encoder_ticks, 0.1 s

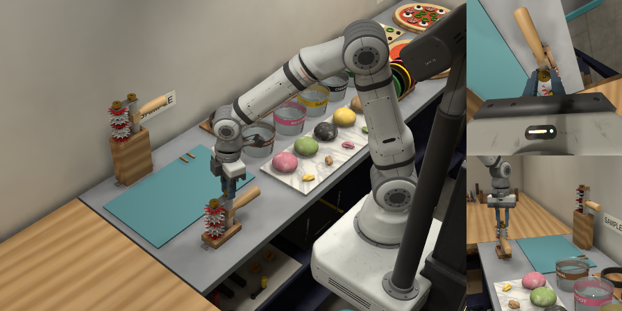R joints -37 14 119 0 47 147, 401 260 148, 0 0 -100, -94 34 1, 23. Torso joints 524. Base. Camera -379 1094 1190, 53 -58 -63, -74 -68 0
1626,2203,3402,2052,2588,3717,23,524,0,0,2048

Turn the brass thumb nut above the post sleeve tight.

1626,2202,3401,2052,2591,3722,38,524,0,0,2048
